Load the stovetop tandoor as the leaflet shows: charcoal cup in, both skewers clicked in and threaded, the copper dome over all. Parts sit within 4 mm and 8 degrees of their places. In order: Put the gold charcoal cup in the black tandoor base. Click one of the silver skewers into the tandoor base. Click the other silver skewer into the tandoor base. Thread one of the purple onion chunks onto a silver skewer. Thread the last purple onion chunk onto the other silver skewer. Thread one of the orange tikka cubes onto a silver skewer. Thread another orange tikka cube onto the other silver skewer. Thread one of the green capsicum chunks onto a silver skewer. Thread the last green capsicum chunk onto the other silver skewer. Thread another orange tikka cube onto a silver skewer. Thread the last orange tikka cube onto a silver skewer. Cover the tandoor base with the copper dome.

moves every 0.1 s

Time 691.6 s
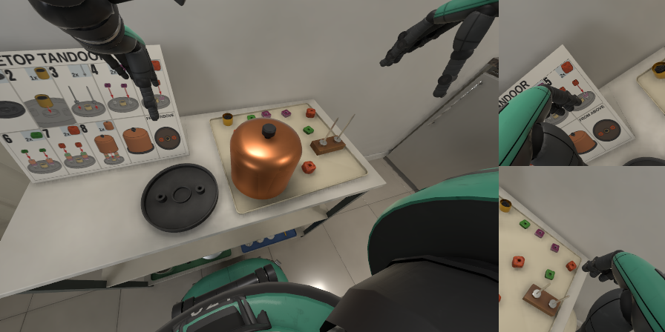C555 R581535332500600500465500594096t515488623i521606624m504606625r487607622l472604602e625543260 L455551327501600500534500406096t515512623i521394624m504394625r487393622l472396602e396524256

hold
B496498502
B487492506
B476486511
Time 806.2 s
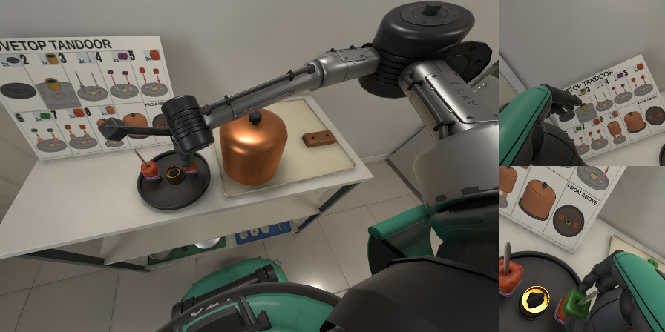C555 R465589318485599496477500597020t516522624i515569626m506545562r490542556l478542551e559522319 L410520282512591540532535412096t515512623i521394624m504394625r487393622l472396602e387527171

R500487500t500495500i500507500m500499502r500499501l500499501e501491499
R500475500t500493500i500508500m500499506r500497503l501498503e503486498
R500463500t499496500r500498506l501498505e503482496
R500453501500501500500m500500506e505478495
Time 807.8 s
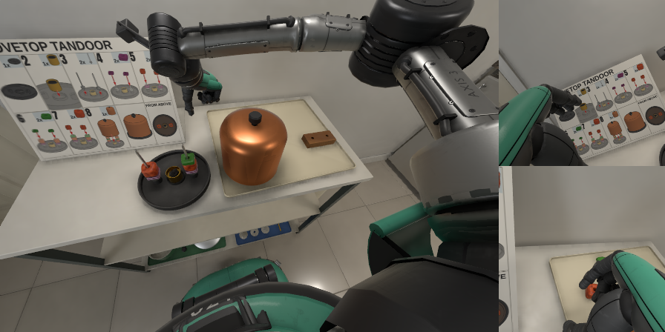C555 R469575356479597512545499589029t515516624i515577626m506544574r490540566l478539560e552518318 L410520283512591540532535412096t515512623i521394624m504394625r487393622l472396602e387527171

R514510530501519502500
R516510528501518502500
R518510527502518502500
R521510526502519501500e494506501
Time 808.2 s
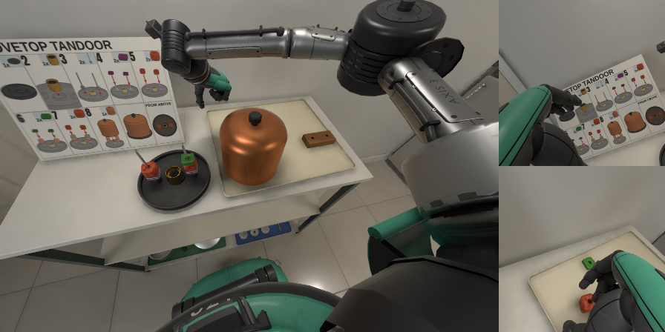C555 R476579369480596519568499574029t515516624i515577626m506544574r490540566l478539560e550522319 L410520283512591540532535412096t515512623i521394624m504394625r487393622l472396602e387527171

R523510525502519501500e495506501
R524510524502519502500e496507501
R526510524502519502500e498507500
R527510523502518501500
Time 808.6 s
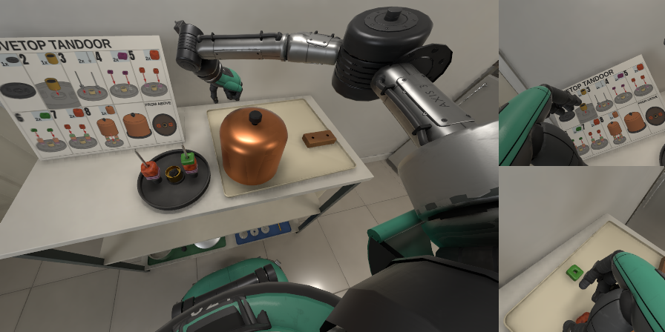C555 R486584380485595526586500551029t515516624i515577626m506544574r490540566l478539560e548524319 L410519282512591540532535412096t515512623i521394624m504394625r487393622l472396602e387527171

R526510522502518501500
R524510521502517501500
R521509519502515501500
R515505514502511500500
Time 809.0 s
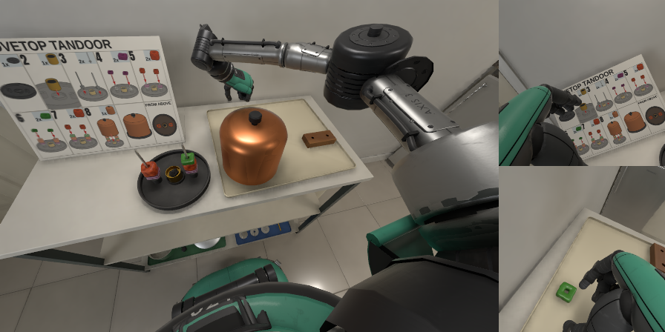C555 R497588389490594532596500528029t515516624i515577626m506544574r490540566l478539560e546529319 L410520282512591540532535412096t515512623i521394624m504394625r487393622l472396602e387527171

R509503508501507500500
R505501503
hold
hold
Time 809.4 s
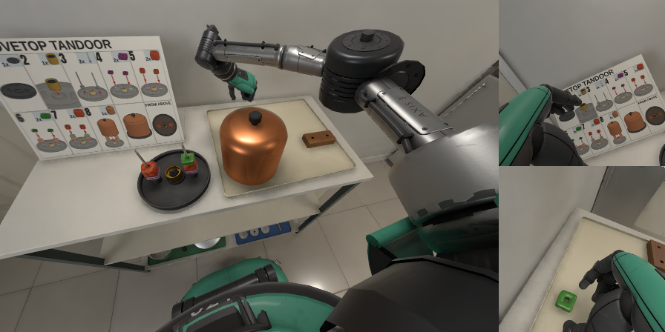C555 R500589391492594533597500523029t515516624i515577626m506544574r490540566l478539560e545530319 L410520282512591540532535412096t515512623i521394624m504394625r487393622l472396602e387527171

hold
R502504502
R505510505
R510520509
R513528511
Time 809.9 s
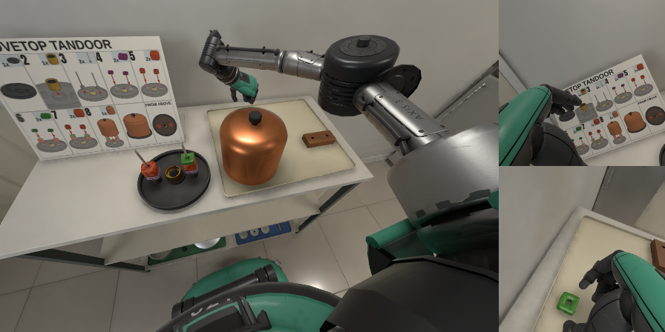C555 R502594394492594533597500523029t515516624i515577626m506544574r490540566l478539560e545532319 L410520283512591540532535412096t515512623i521394624m504394625r487393622l472396602e387527171

R512531510e499512499
R508529507
R504522503
R501515500
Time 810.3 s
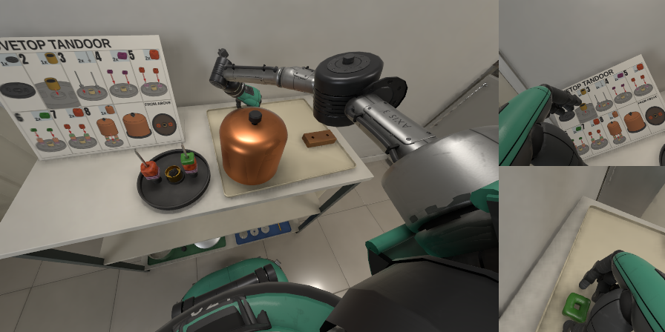C555 R506605397492594533597500523029t515516624i515577626m506544574r490540566l478539560e544538318 L410519282512591540532535412096t515512623i521394624m504394625r487393622l472396602e387527171

R500507499
hold
hold
hold
R500502500t500505500i500495500
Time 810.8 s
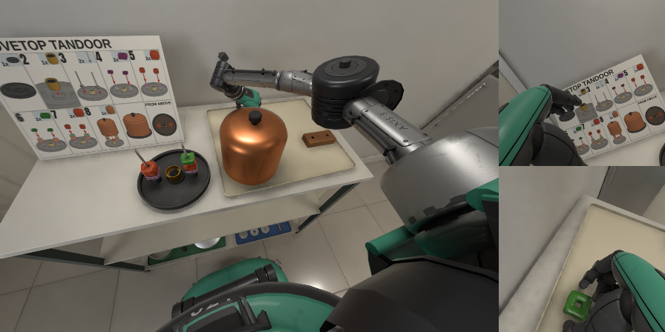C555 R506607397493594534597500523029t515516624i516577626m506544574r490540566l478539560e543539318 L410519282512591540532535412096t515512623i521394624m504394625r487393622l472396602e387527172

R500501500
R500500500
R500499500t500504500i500494499
Rt500504500i500493499
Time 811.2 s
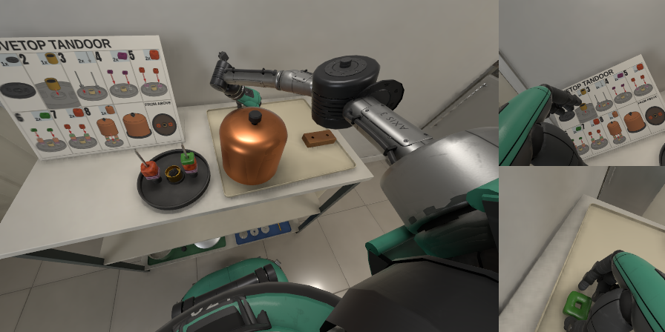C555 R506607397493594533597500523023t515521624i516574626m506544574r490540566l478539560e543538318 L410519282512591540532535412096t515512623i521394624m504394625r487393622l472396602e387527171

hold
Rt499504500i499496500
Rt499504500i499497500
Rt500502500i500499500l501500499
R500499500t501506499i501494499m500500498r500500498l501500498
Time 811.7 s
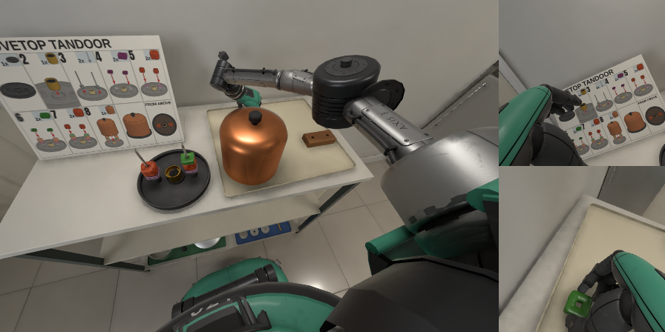C555 R506606397492594533597500523018t515524625i515570625m506544574r490540566l479539560e544538318 L410519282512591540532535412096t515512623i521394624m504394625r487393622l472396602e387527171

R500494500t502510497i502490497m500500497r500500497l501500497
R500486499t501510497m500500497
R498474498500499500500t500512497i501488497m500500497r500500497l501500497
R494467495500497500500t500512498i501489498m500500497r500500497
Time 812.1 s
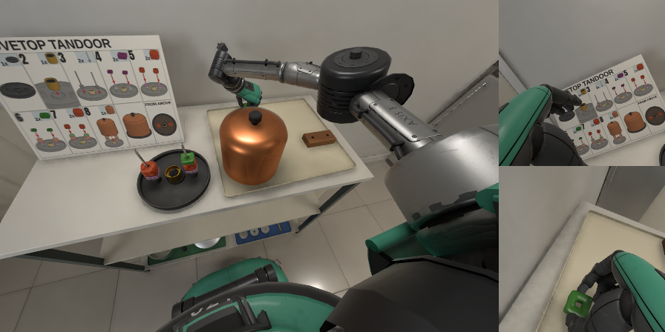C555 R505599396492594533597500524016t515525624i515568625m507544570r490540562l479539556e545535318 L410519282512591540532535412096t515512623i521394624m504394625r487393622l472396602e387527171

R483471487500491500500t501512498m500500497l500500498e509482502
R472480478500485500500m500500497r500500497l500500498e510483501
R466486474500481500500e507487501
R465488474500481500500m500500497r500501497l500501498e505490500
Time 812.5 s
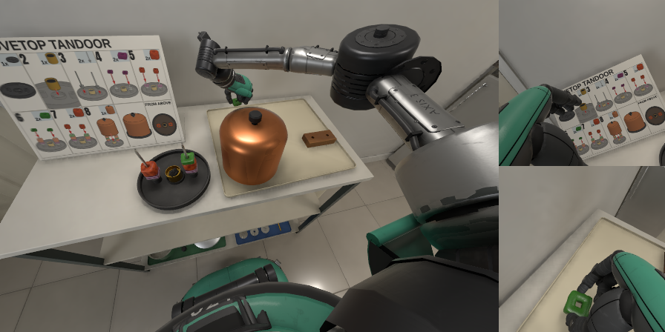C555 R492590387485594531589500545015t515526624i515568625m507544567r490540559l479539554e549529319 L410519282512591540532535412096t515512623i521394624m504394625r487393622l472396602e387527171

R465488474500481500500e501492500
R466487474500481500500m500500497l500501498e502490499
R467487473500481500500r499501498
R469488472499481500500
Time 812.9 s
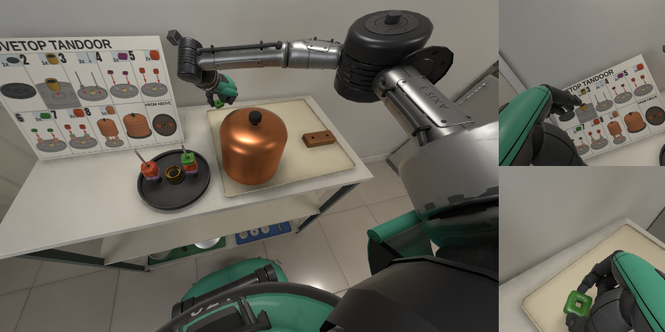C555 R478585375477594525573499568015t515526624i515568625m507544564r490541557l479541552e550525319 L410520282512591540532535412096t515512623i521394624m504394625r487393622l472396602e387527171

R471488471499481500500m500501499r499501499l500501499
R473488470500481501500e503490499
R475487468500481501500
R477487467500481500500r500502499
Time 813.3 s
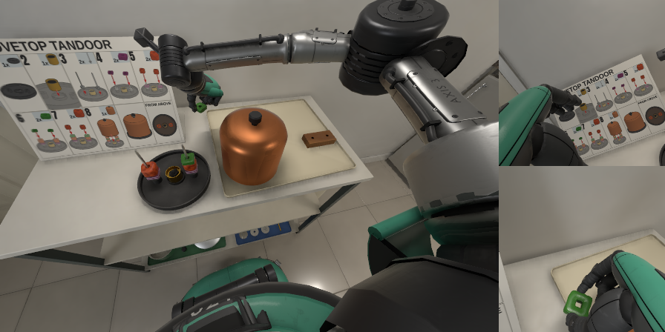C555 R466580362471594518551500586016t515526624i515568625m507545563r490542556l478541551e550521319 L410520283512591540532535412096t515512623i521394624m504394625r487393622l472396602e387527171

R479488465500481500500
R481487464500481500500
R483488462499481500500e504492499
R485488461499481500500e505492499
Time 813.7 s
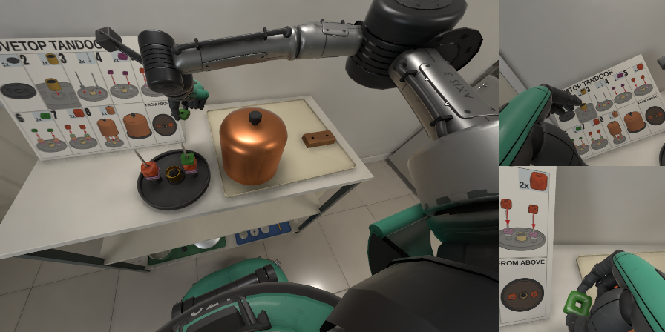C555 R458575345467594509525500597016t515526624i515568625m507545563r490543556l478541551e552518318 L410520282512591540532535412096t515512623i521394624m504394625r487393622l472396602e387527171

R487488460500481500500e505493499
R488488459500481500500e503491498
R488488458500481500500
R489487459499482500500
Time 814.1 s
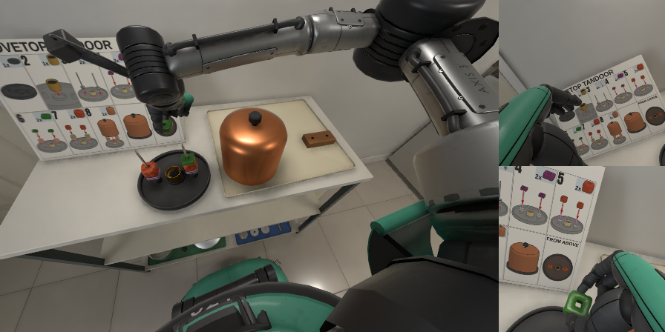C555 R452570327466594500497499600016t515526624i515568625m507545563r490543556l478541551e553515318 L410520283512591540532535412096t515512623i521394624m504394625r487393622l472396602e387527171

R490489462499483500500
R490490467500485500500
R493493476500489500500
R496496485499493500500
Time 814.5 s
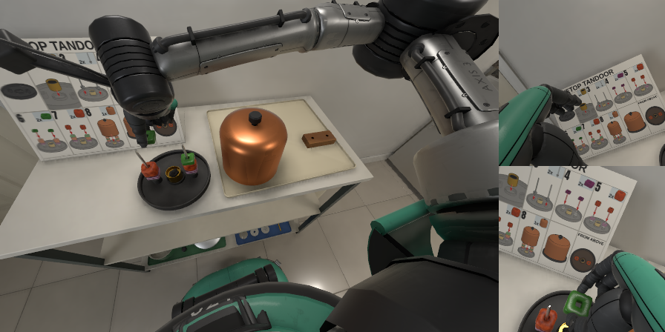C555 R449566314467594493478499598016t515526624i515568625m507545563r490543556l478541551e553514317 L410520283512591540532535412096t515512623i521394624m504394625r487393622l472396602e387527171

R499498493
hold
hold
hold
hold
